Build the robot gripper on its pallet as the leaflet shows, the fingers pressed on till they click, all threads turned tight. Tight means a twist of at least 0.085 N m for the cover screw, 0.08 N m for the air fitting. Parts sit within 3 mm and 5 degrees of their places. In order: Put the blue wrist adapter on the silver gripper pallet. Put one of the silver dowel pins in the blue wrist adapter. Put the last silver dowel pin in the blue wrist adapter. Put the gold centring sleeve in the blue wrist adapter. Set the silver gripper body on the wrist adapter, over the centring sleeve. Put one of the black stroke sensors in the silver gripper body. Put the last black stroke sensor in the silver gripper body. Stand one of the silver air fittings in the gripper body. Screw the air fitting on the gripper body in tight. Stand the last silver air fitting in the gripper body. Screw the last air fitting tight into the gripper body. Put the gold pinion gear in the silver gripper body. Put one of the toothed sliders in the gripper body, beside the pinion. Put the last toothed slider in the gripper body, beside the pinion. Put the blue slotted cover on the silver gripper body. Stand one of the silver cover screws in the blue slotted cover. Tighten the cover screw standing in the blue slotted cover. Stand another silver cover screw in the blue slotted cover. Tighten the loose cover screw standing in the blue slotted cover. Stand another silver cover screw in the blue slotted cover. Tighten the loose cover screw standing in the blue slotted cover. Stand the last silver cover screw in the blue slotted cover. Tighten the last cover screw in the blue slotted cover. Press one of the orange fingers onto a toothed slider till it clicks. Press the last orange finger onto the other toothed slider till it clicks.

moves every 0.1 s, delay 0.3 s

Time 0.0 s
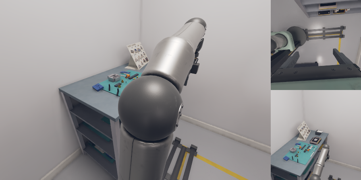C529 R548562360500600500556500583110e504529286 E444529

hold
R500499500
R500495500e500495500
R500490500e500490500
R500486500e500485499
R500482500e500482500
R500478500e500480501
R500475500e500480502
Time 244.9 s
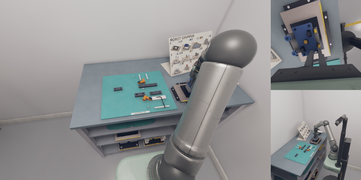C549 R593642380500600500518500402014e556538311 E491549

R500500500500446500500
R500500500500446500500
R500500500500447500500
R500500500500447500500
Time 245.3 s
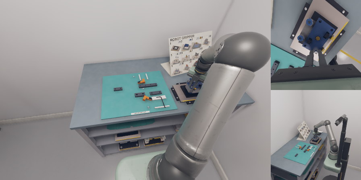C549 R593642380500600500585500447014e562538309 E491549

R500500500500446500500
R500500500500446500500e516504493
R500500500500447500500
R500500500500447500500
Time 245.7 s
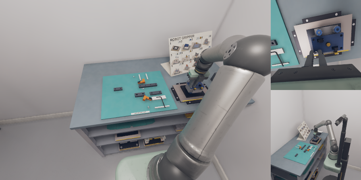C549 R593642380500600500597500526014e567539306 E491549

R499500500500447500500
R500500500500447500500
R501500500500446500500
R500500500500446500500
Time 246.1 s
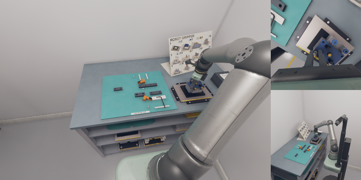C549 R593642380500600500547500588014e574541303 E491549

R500501500500448500500e518508493
R500502500500451500500
R500503500500459501500
R499503500500469501500
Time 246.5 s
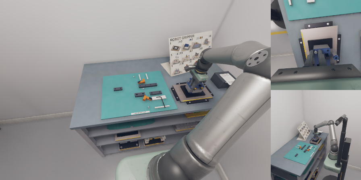C549 R593642380500600500467500594014e581543300 E491549

R500503500500479500500
R500502500500487500500
R500501500500493500485
hold
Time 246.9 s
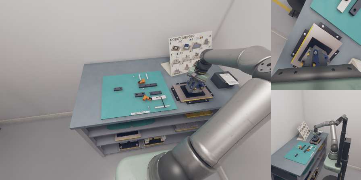C549 R593643380500600500421500562014e585546299 E491549

hold
hold
R500500500500510500500
R500500500500527500500
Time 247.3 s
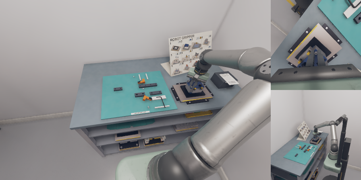C549 R593644380500600500416500554009e586547299 E491549

R500500500500542500500
R500500500500549500500
R500500500500552500500
R500501500500553500500
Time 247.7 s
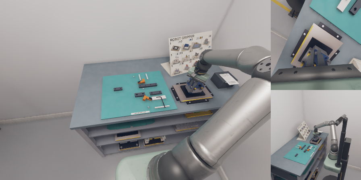C549 R593644380499600500450500587009e583545300 E491549

R500501500499553499500
R500501500499554499500
R500501500500554500500e488496505
R500501500500553500500
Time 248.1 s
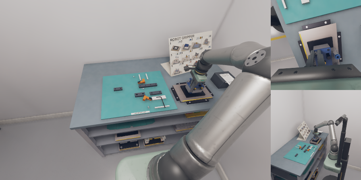C549 R593644380500600500528500596009e575542303 E491549

R500501500500553500500
R500501500500553500500
R500501500500553500500
R500501500499554500500
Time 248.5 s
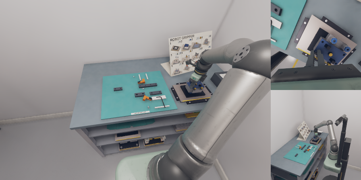C549 R593644380500600500585500553009e570540306 E491549

R500501500499554500500
R500501500500553500500
R500501500500553500500e490499505
R500501500500553500500
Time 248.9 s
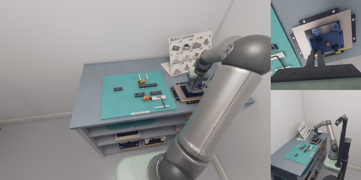C549 R593644380500600500597500474009e563539309 E491549

R500501500500553500500
R500501500499554500500
R500501500499554500500
R500501500500553499500
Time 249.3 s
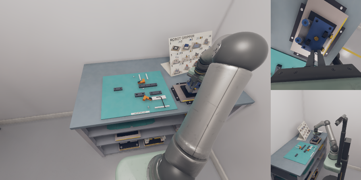C549 R593644380500600500548500412009e558538311 E491549

R500501500500553499500
R500501500500554500500e490501506
R500501500500554500500
R500501500500554500500
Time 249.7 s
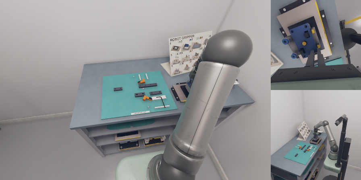C549 R593644380500600500469500405009e552539314 E491549

R500501500500551500500
R500501500500547500500
R500501500500534500500
R500501500499516500500
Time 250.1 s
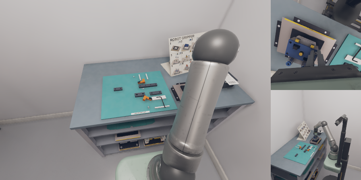C549 R593644381500600500410500457009e547539317 E491549

hold
hold
R500501499500500500510
R500501499500500500506
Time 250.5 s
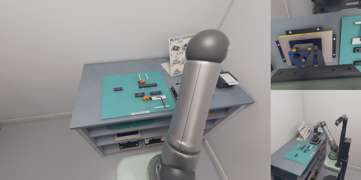C549 R593644381500600500401500487009e545540319 E491549

R500500500
R498493501500499500500
R494485503500498500500
R483483508500496500500
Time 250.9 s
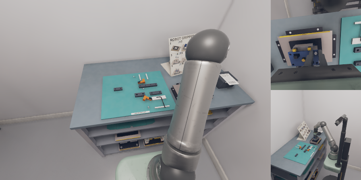C549 R593644380500600500401500487015e545540319 E491549

R472487514500493499509
R463491519499490499500
R457493521499488499500
R454495522499487499500e486501502
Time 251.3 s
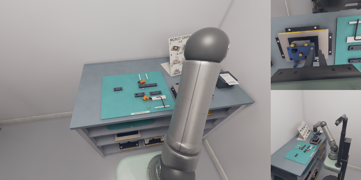C549 R586638384500600500402500481020e541538317 E491549

R453496522499487499500
R454497522499487499500
R453499523499487499500
R454499523499487499500
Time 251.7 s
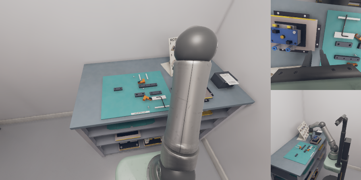C549 R566635393502600498407501463024e534538318 E491549

R454499523499486499500
R453500522499486499500
R453501522499487500500
R453502523499487500500
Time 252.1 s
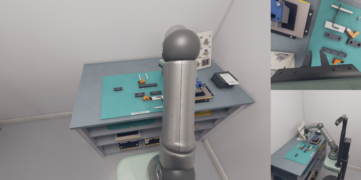C549 R546634404504600497417502444024e527542323 E491549

R453503523499487499500
R453505522499487499500
R454506522499486500500
R455509522499487500500
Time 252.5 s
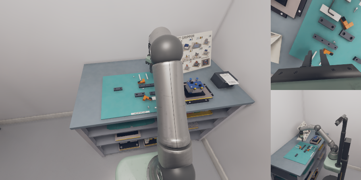C549 R525635414506600496430502429024e519549329 E491549

R456512521499487499500
R461517519499488499500
R468521516499489500500
R477525512499492500500
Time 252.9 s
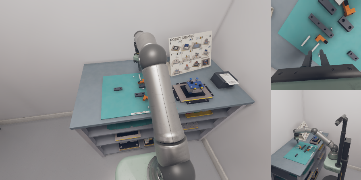C549 R502640424508600496448501414024e511562338 E491549

R485527507500494500500
R493525503500497500500
R499520501500499500500
R501512500
